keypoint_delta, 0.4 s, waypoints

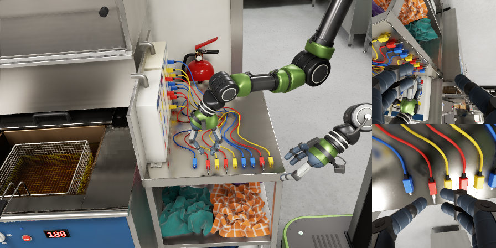R 0 811 925, 3 99 -16, 100 -4 -3, 19, tips 0 -19 145, 12 17 147, -12 17 147. L 227 737 742, -62 73 30, -44 0 -90, 60, tips 0 39 145, 12 -38 147, -12 -38 147. Base. Camera 878, -5 60 80, 100 9 0

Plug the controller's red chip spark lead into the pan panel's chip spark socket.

R499548500497501499506500501t500500500i500500500m500500500 L500500500498500496502500504t500501500i500500500m500499500 B500500500
